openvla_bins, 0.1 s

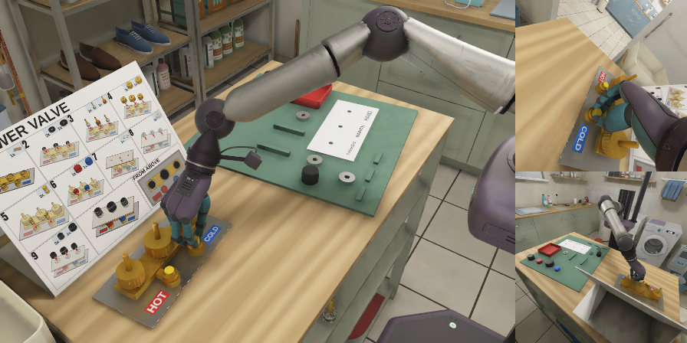R -125 128 891, 0 77 64, -52 55 -66, 9, tips 15 34 125, 25 58 126, 6 58 125, -10 43 56, -22 42 51. Base. Camera 1577, 0 -77 -64

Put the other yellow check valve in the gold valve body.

128 128 128 128 128 128 0 128 128 128 128 128 128 128 128 128 128 128 128 128 128 128 128 128 128
